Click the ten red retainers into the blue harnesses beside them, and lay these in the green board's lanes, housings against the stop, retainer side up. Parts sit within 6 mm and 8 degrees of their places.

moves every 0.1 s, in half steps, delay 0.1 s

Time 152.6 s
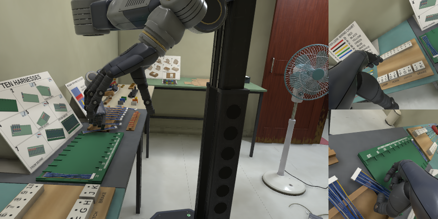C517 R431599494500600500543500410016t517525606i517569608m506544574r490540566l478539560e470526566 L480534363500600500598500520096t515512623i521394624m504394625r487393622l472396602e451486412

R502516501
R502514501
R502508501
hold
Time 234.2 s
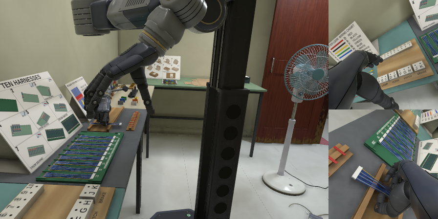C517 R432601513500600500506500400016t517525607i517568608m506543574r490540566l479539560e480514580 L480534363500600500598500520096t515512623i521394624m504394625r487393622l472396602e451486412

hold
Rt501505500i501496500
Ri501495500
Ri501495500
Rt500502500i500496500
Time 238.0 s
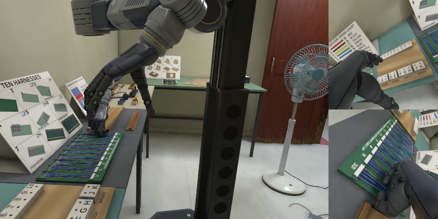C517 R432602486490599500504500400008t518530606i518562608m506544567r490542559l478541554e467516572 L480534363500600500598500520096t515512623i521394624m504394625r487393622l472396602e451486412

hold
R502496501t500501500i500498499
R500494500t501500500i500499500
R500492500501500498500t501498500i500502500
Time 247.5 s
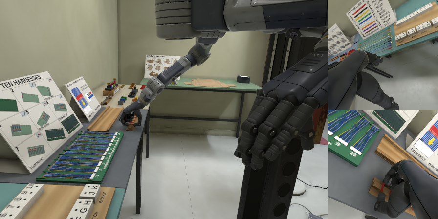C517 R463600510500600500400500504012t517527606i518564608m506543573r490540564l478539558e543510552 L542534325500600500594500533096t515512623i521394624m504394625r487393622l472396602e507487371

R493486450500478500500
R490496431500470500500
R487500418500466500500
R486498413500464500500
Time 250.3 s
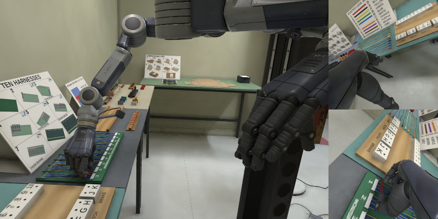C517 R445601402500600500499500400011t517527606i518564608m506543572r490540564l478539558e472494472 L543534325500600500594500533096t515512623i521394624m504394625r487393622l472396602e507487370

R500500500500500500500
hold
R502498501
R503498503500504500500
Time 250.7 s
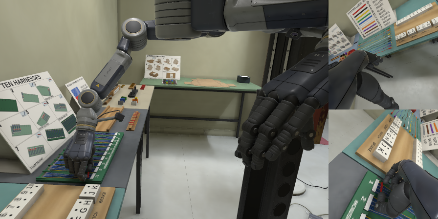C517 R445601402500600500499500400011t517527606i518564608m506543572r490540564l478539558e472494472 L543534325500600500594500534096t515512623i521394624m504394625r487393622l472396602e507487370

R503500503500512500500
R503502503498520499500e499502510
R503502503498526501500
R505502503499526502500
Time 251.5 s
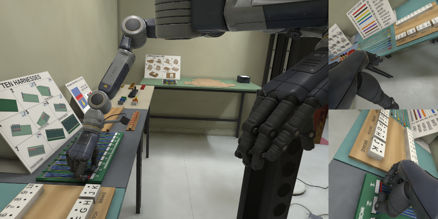C517 R446602403500600500474500403011t517527606i518563608m506543572r490540564l478539558e472492474 L543534325500600500594500533096t515512623i521394624m504394625r487393622l472396602e507487370

Ri500499500m500500501l501500500
Rr500500499l500500499
Rm500500499
hold
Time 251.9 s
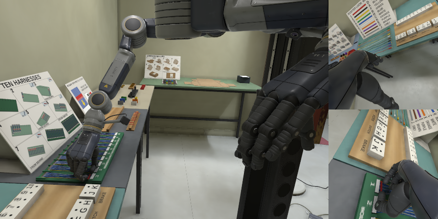C517 R445602403500600500474500403009t517528606i518563608m507543573r490540565l479539559e472492474 L543534325500600500594500533096t515512623i521394624m504394625r487393622l472396602e507487370

Rm500500501r500500501l500500501
Rm500500501
Rm499500500r500501500l500501500
Rm500500499r500500499l500500499
hold
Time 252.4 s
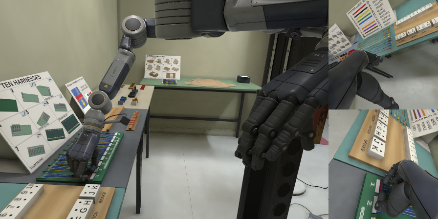C517 R445602403500600500474500403009t517528606i518563608m506543573r490541565l479539559e472492474 L543534325500600500594500533096t515512623i521394624m504394625r487393622l472396602e507487370

hold
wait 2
Ri500501500
R499496502t500499501i500503500m500500501r500500501l500500501
R498496501500498500500t500498501i499504500m500500502r500500502
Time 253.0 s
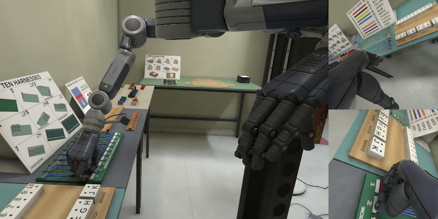C517 R445602403500600500475500403010t517528606i518564608m507543573r490540565l478539558e472492474 L543534325500600500594500533096t515512623i521394624m504394625r487393622l472396602e507487370

R496498499500486500500
R495498497500474500500t500499500i500502500e503526503
R490498497500470500500
R492500500500470500500e508534500
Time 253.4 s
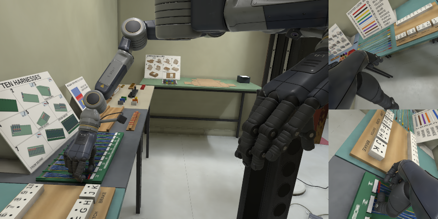C517 R444602402500600500490500400013t517527607i517567608m507543574r490540566l478539559e472496474 L543534325500600500594500533096t515512623i521394624m504394625r487393622l472396602e507487370

R496500501500480500500e507524498
hold
hold
hold
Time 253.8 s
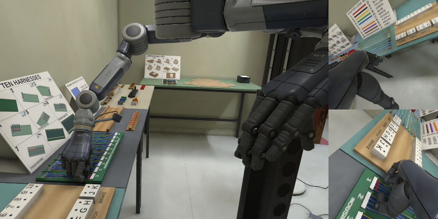C517 R443602402500600500499500400013t517527607i518567608m507543574r490540566l478539559e473498474 L543534325500600500594500533096t515512623i521394624m504394625r487393622l472396602e507487370

R504498499t500504500i500496500
R505498497t500505500i500495500e502508501
R504500499i500495500e503512505
Ri501495500e503512505
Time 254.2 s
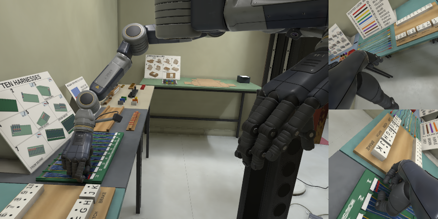C517 R443602402500600500499500400007t517531607i518563608m507543574r490540566l478539559e473499475 L543534325500600500594500533096t515512623i521394624m504394625r487393622l472396602e507487370

R504500501i501495500
Rt501502500i501495500
R506500500t500503500i500495500e503510505
R508500500t500504500i500495500e502510507
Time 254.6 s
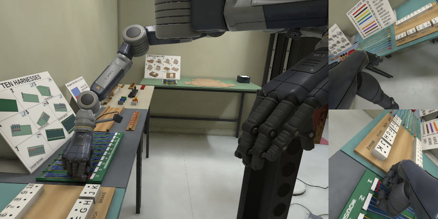C517 R444602402500600500499500400001t518533607i519557608m507543574r490540566l478539559e473500476 L543534325500600500594500533096t515512623i521394624m504394625r487393622l472396602e507487370

R508498502t500504500i501495500e501506504
R508498502i500496500
R510498503t500503500
R510500503t500503500
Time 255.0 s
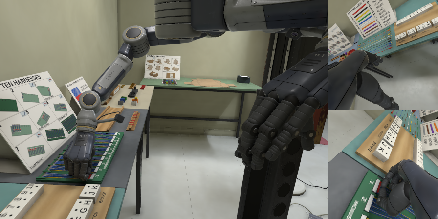C517 R445602402500600500499500400000t518537607i519552608m507543574r490540566l478539559e473500478 L543534325500600500594500533096t515512623i521394624m504394625r487393622l472396602e507487370

R505500503t500504500
R507498504t500505499
R509498505t500502498i500497498r500500499
R510500503t501504497i501495497m500500498r500500498l501500499
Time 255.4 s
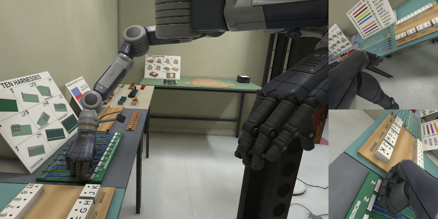C517 R446602402500600500499500400000t517540607i519552609m507543574r490540566l478539559e473500478 L542534325500600500594500533096t515512623i521394624m504394625r487393622l472396602e507487370

R515500500t501506496i501492495m500500497r500500497l501501497
R519498499m500500497r500500497
R521498499t501505497m500500497r500500497l501500497
R523498498m500500497r500500497l500500498
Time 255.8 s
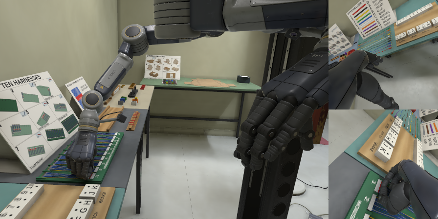C517 R446602403499600500498500400000t517541606i519552608m507543571r491540562l479540556e473499479 L542534325500600500594500533096t515512623i521394624m504394625r487393622l472396602e507487370

R523498498m500500497r500500497l500500498
Rm500500497r500500497l500500498
R513500497m500500497r500500497l500501498
R504502499t500503499i501495497m500500497l500501498
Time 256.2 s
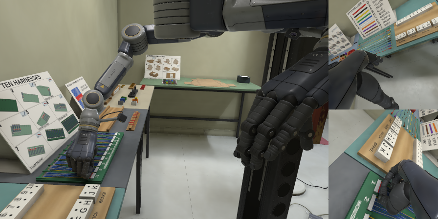C517 R446602402499600500498500400000t517541606i519551608m507543567r491540559l479540553e473499479 L542534325500600500594500533096t515512623i521394624m504394625r487393622l472396602e507487370

R496502499t500501499i500497498m500500497r499501499
R488498499t500500499i500498498m500501499r499502500l500501500
Ri501498498m499501501r499502501l500500501
Rm499500502r500501502l500499502
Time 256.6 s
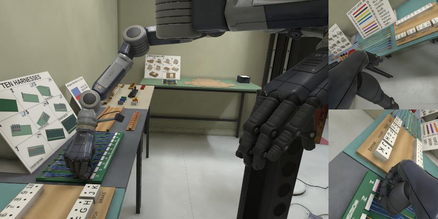C517 R444602402500600500499500400000t517540605i519551608m507544565r490542558l478541553e473500478 L543534325500600500594500534096t515512623i521394624m504394625r487393622l472396602e507487370

R500500500m500500502
Rm500500502
hold
Rr500500501l501500501
R505500503
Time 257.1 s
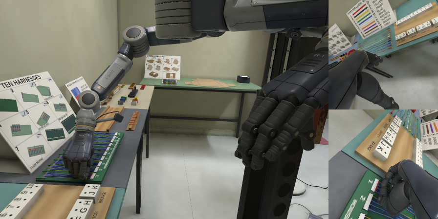C517 R444602402500600500499500400000t517540605i520551607m506544568r490542560l478540554e473500477 L543534325500600500594500533096t515512623i521394624m504394625r487393622l472396602e507487370

R507502506
R507500504
R508500502
R506498500
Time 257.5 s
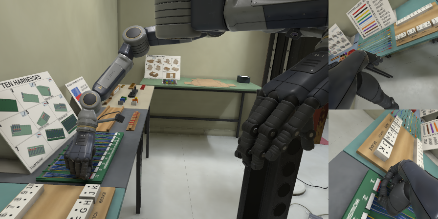C517 R445602403500600500499500400000t517540605i520551607m506544568r490542561l479540555e473500478 L543534325500600500594500533096t515512623i521394624m504394625r487393622l472396602e507487370

R506498500
R506498500
R506498500
R509498498
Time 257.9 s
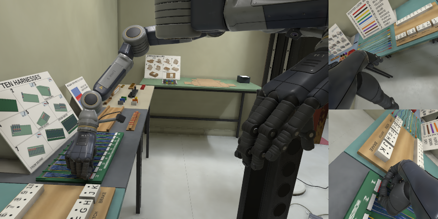C517 R445602402500600500499500400000t517540605i520551607m506544568r490542561l479540555e473500478 L542534325500600500594500533096t515512623i521394624m504394625r487393622l472396602e507487370

R513498497
R517498498
R523498498
R525496499
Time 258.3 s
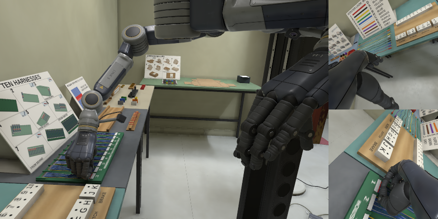C517 R446602403499600500498500400000t517540605i520552608m506544568r490542561l479540555e473499479 L542534325500600500594500533096t515512623i521394624m504394625r487393622l472396602e507487370

R528496497i500498499
R528498497
hold
R496502501
